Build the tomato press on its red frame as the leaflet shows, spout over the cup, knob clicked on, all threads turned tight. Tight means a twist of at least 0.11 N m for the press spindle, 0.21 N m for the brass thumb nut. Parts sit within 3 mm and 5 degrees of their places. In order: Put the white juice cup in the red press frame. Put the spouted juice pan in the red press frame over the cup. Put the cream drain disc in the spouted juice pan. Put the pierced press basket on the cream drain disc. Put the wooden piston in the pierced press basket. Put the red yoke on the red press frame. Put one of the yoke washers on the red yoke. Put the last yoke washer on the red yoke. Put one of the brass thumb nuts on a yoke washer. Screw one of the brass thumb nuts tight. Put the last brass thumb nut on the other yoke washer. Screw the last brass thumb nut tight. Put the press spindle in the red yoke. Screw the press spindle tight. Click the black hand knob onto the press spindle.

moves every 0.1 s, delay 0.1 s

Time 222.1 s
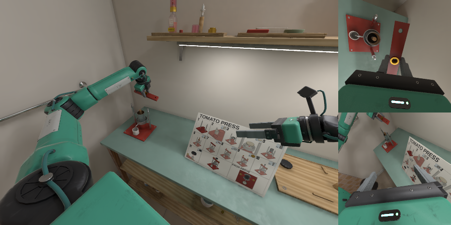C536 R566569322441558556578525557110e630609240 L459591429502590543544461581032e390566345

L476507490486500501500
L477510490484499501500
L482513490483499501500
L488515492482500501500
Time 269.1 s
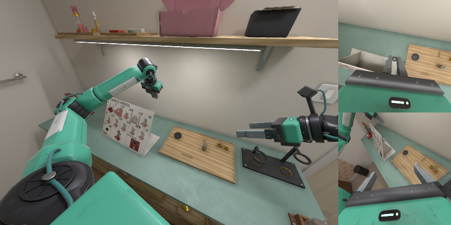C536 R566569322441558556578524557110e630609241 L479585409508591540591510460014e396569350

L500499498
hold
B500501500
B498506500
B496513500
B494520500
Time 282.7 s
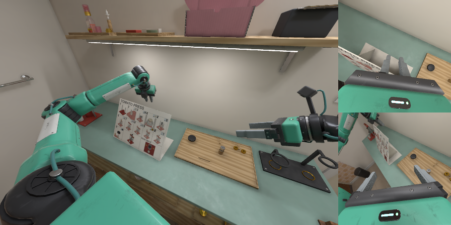C536 R566569322441558556578525557110e630609241 L468594414505591542599502483024e388570344

B518436499
B518439499
B516442499
B515446499
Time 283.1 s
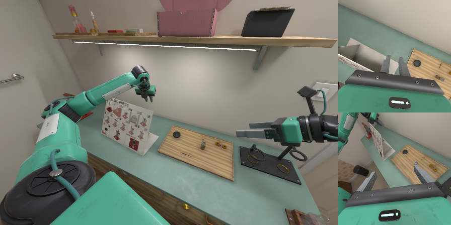C536 R566569322441558556578525557110e630609241 L467594414505591541599503483024e388570344

B514450499
B513454500
B512459500
B510464500
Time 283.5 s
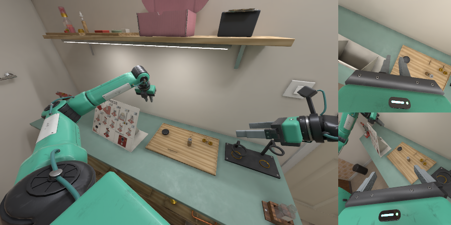C536 R566569322441558556578525557110e630609241 L467594414505591542599503483024e388570344

B509470499
B507475499
B505481500
B504486500
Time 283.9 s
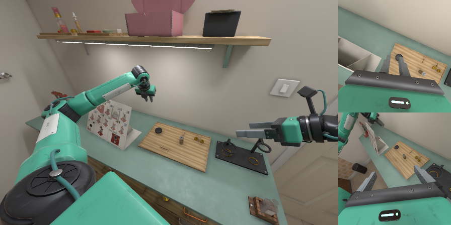C536 R566569322441558556578525557110e630609241 L467594414505591542599503483024e388570344

B502492500
hold
hold
hold
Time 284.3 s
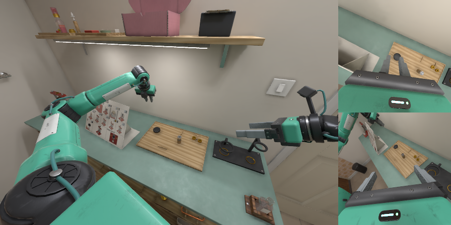C536 R566569322441558556578524557110e630609241 L468594414505591542599502483024e388570344

hold
hold
hold
hold
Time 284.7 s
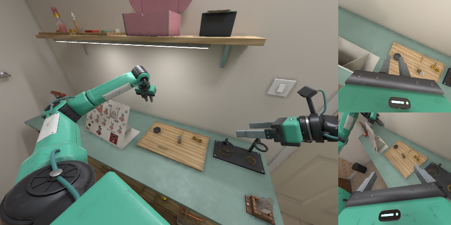C536 R566569322441558556578525557110e630609241 L468594414505591541599502483024e388570344

hold
L505499497500498499500
L512499494500495497500
L522501491499491494500
L530504489498488492500
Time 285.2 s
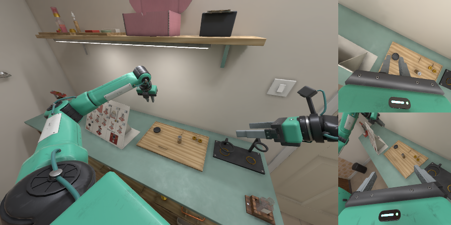C536 R566569322441558556578524557110e631609241 L472595412506591541599498490024e391571345

L535507488498486491500
L536510487498485490500
L536512487498484490500
L536514488498484490503
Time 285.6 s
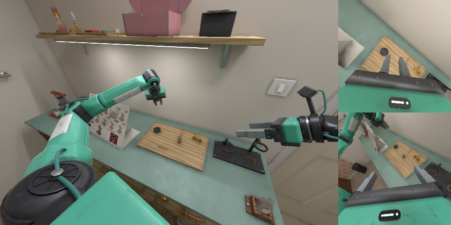C536 R566569322441558556578525557110e630609241 L487599407510591540598484512024e399576350

L536515488497484490500
L535517489497484490500
L535518489497484490500
L535518489497484490506
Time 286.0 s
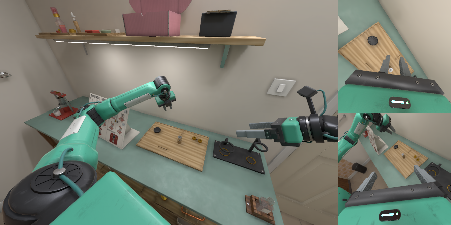C536 R566569322441558556578524557110e630609241 L502607403514591539589471536027e409583354

L534519490496484491500
L533520490495485492504
L531521490493485493500
L529521490491485495500e530514505
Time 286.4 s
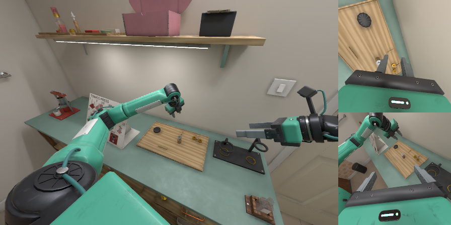C536 R566569322441558556578524557110e630609241 L516616399516592535574465557037e420591357

L527521491489485497500e532512505
L526521491489485498504
L524521491488486500500
L523521491488486501500
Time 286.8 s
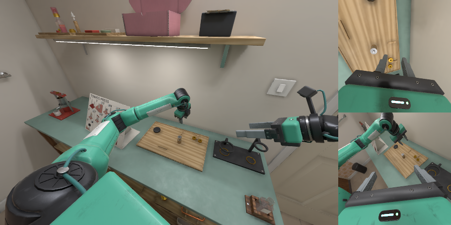C536 R566569322441558556578524557110e630609241 L527625396512597522559475577041e434596358

L523521492489485502500
L522522492489485503500
L521523492490485503500
L521525492491484503500
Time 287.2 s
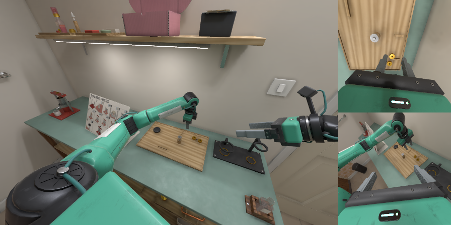C536 R566569322441558556578524557110e630609241 L536635393505600508540491591041e448600358

L521528493493484503500
L520530493495485503500
L515529495497491502500
L509524497
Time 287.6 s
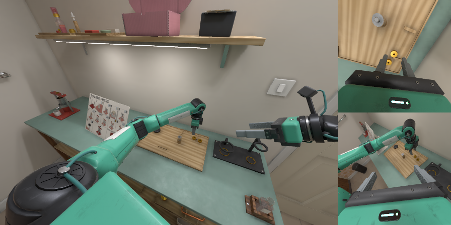C536 R566569322441558556578525557110e630609241 L544648391500600500522500598041e459605355

L504515499500499500500
L502507499
L501502499
hold
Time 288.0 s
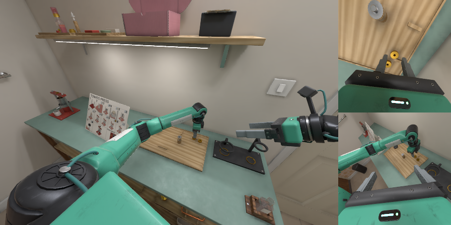C536 R566569322441558556578524557110e630609241 L546652390500600500521500598041e460607354

hold
hold
L499499499
hold
L499500499
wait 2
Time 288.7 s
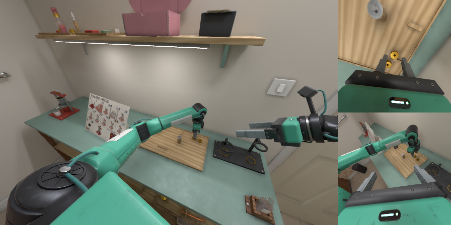C536 R566569322441558556578525557110e630609241 L546653390500600500521500598041e460607354

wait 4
L499503499
L500509500
L500515500
L500518499
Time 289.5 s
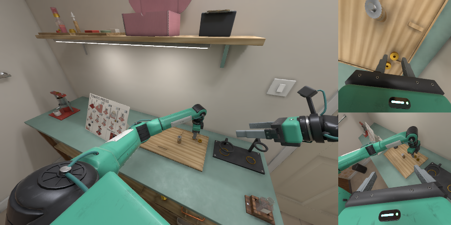C536 R566569322441558556578525557110e630609241 L546656391500600500521500598041e460608354

L500516499
L500511499
L499506499
hold
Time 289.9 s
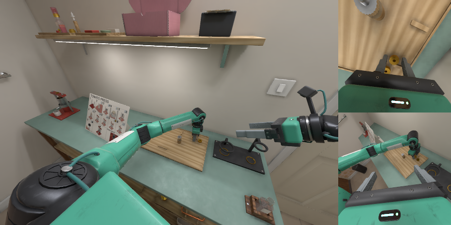C536 R566569322441558556578525557110e630609241 L546662391500600500521500598041e460610353

L500500499
L500499499501500500476
hold
hold
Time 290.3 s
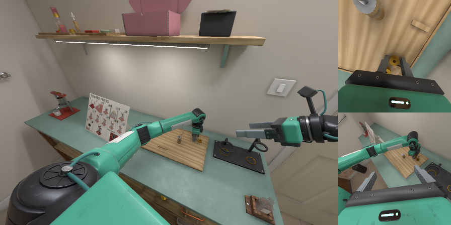C536 R566569322441558556578525557110e630609241 L546662391500600501521500598027e460610353

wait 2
L500493500
L500487499
L499478499
L499473500
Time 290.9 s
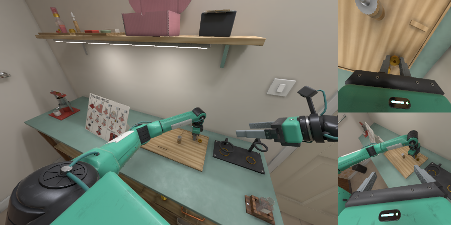C536 R566569322441558556578525557110e630609241 L546659390500600501521499598027e460609353

L498470508
L496471518500500499500
L491469529503501497500
L485468535508501495500
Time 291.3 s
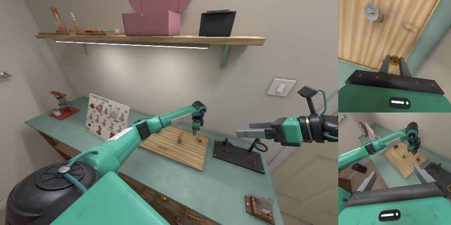C536 R566569322441558556578525557110e630609241 L545647396501600501521499598027e459602357

L478468537512502493500
L474469534515502492500
L471469531517503493500
L469470527517503494500
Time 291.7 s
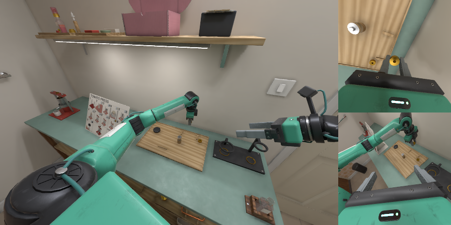C536 R566569322441558556578525557110e630609240 L536634411511598519523479595027e446598359

L465470524516504496500
L461470522515504498500
L458470519511504501500
L456471515506504503500
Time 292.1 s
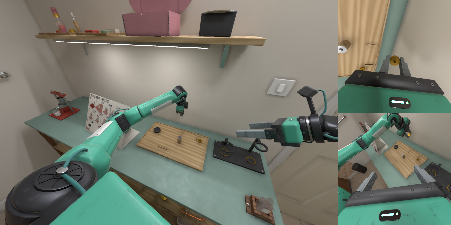C536 R566569322441558556578525557110e630609240 L521622422517590539526457586027e429593358

L455472512503504505500
L454474511502505506500
L453474509502505506500
L452475507502505506500
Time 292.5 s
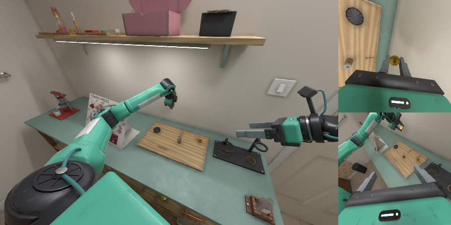C536 R566569322441558556578525557110e630609240 L501611428514589543535455582027e416586356

L450476505502504507500
L450477504501504507500
L450478503501504507500
L450480502501504507500
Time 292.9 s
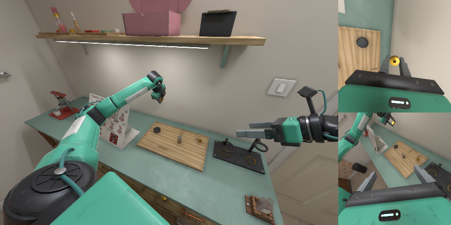C536 R566569322441558556578525557110e630609241 L480601431508589544545457579027e403580352

L448481501501504507500
L448483500500504506500
L449485500500503506500
L451489499500502506500
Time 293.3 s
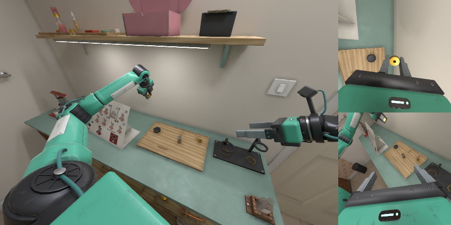C536 R566569322441558556578524557110e630609240 L459594432502590544553461575027e391574345

L460493498500501505500
L472495498500501503500
L484497498
L492498499500500501500
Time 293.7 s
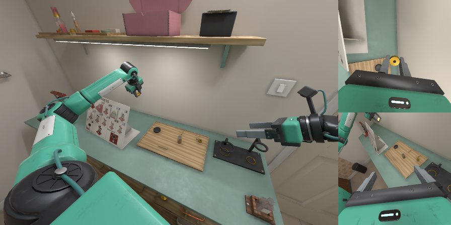C536 R566569322441558556578524557110e631609241 L443592432498590544557465574027e385570340

hold
hold
L500498498
hold
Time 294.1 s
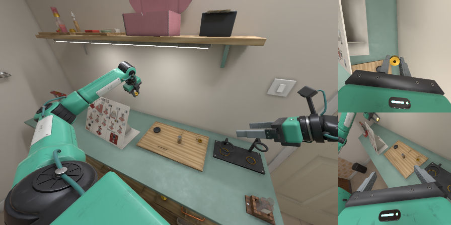C536 R566569322441558556578525557110e631609240 L442592432497590544557465574027e384570340

hold
hold
L501498498
L502498498
hold
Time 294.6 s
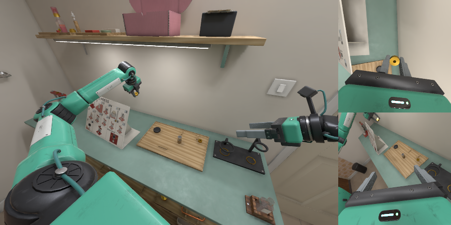C536 R566569322441558556578524557110e631609240 L442592432497590544557465574027e385570340

hold
hold
B500501500
B499505500
B497511500
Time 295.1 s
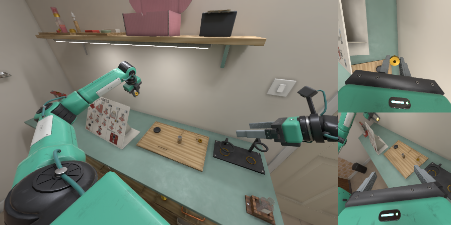C536 R566569322441558556578525557110e630609241 L442592432497590544557465574027e384570340

B495517500
B493522500
B492527501
B490533501
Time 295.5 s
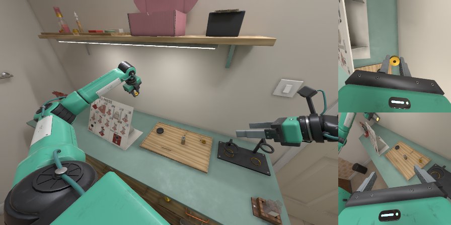C536 R566569322441558556578525557110e630609241 L442592432497590544557465574027e384570340

B489538500
B488543500
B486548501
B485552501
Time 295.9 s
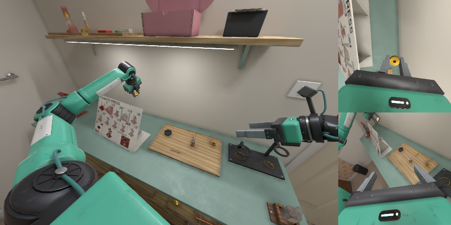C536 R566569322441558556578525557110e630609241 L442592432497590544557465574027e384570340

B484556501
B483559501
B481563501
B481566501
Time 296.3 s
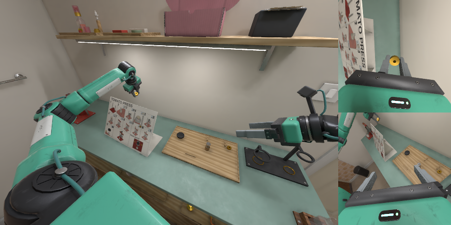C536 R566569322441558556578525557110e630609241 L442592432497590544557465574027e384570340

B480568501
B480570501
B479571501
B479572501
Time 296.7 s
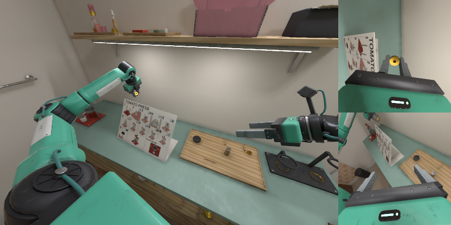C536 R566569322441558556578524557110e630609241 L442592432497590544557465574027e384570340

B479573501
B479574501
B478573501
B479572501
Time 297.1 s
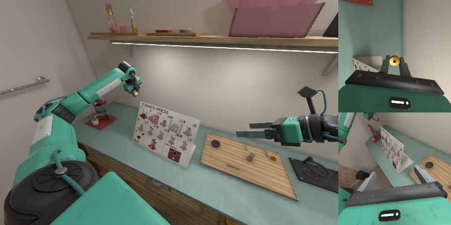C536 R566569322441558556578525557110e631609240 L442592432497590544557465574027e385570340

B479571501
B480569501
B480567501
B481565501
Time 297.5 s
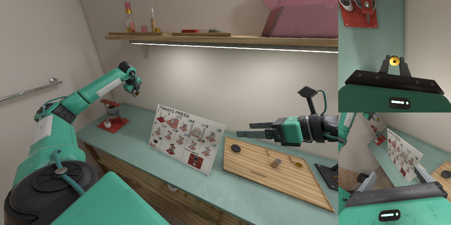C536 R566569322441558556578524557110e631609240 L443592432497590544557465574027e385570340

B482562501
B483558501
B484555501
B485551501
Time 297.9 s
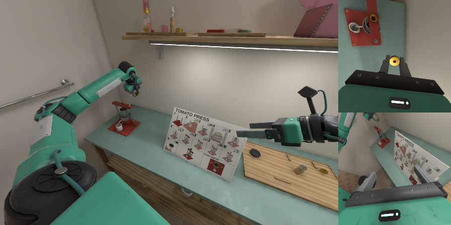C536 R566569322441558556578524557110e631609240 L443592432497590544557465574027e385570340

B487546501
B488541500
B490537500
B491531500
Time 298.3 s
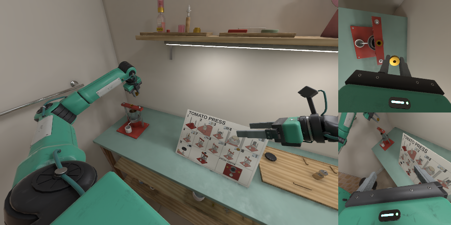C536 R567569322441558556578524557110e631609240 L443592431497590544557465574027e385570340

B492526501
B494520501
B496515500
B498509500
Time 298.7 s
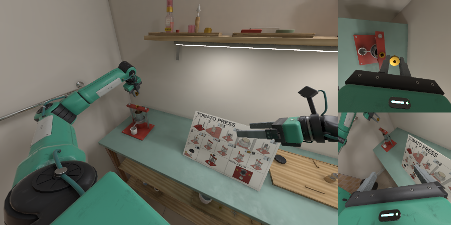C536 R567569322441558556578524557110e631609240 L443592431497590544557465574027e385570340

hold
hold
hold
hold
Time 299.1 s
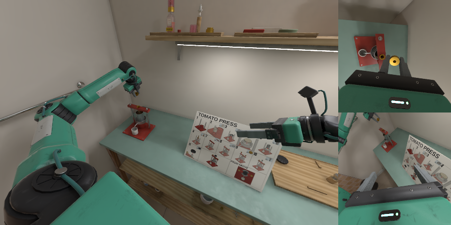C536 R566569322441558556578525557110e630609240 L443592432497590544557465574027e384570340

hold
hold
hold
hold
L494499498499500501500
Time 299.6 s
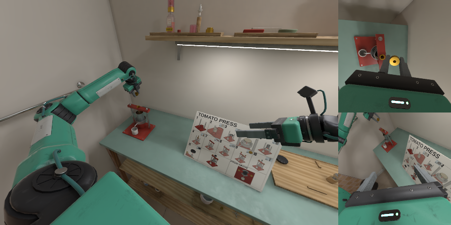C536 R566569322441558556578524557110e631609240 L442592432497590544557465574027e385570340

L488500498496501501500
L483503498491502501500
L483505498486502500500
L484508498483501500500
